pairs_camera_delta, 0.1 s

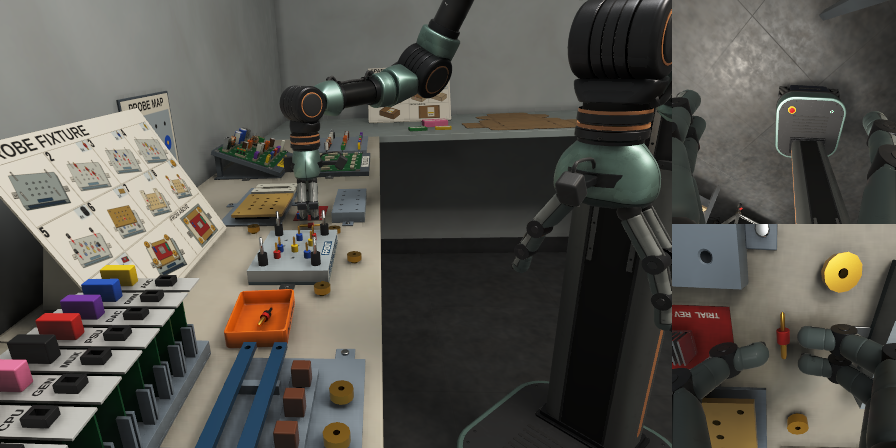R -54 -14 980, 5 94 34, 1 34 -94, 20, tips 0 -20 129, 12 18 131, -12 18 131. L 260 60 476, 5 94 35, -61 -25 75, 126, tips 0 75 145, 12 -74 147, -12 -74 147. Base. Camera 348, -5 -94 -35

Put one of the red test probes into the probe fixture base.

R: position x=+1 y=+15 z=+5 rotation rx=+0.0 ry=+0.5 rz=+0.1 grip=+1 thumb thumb_x=+0 thumb_y=+0 thumb_z=+0 index index_x=+0 index_y=+1 index_z=+0 middle middle_x=+0 middle_y=+1 middle_z=+0 | L: position x=+0 y=+0 z=+0 rotation rx=+0.0 ry=+0.0 rz=+0.1 | base forward=+0 left=+0 turn_left=+0.0
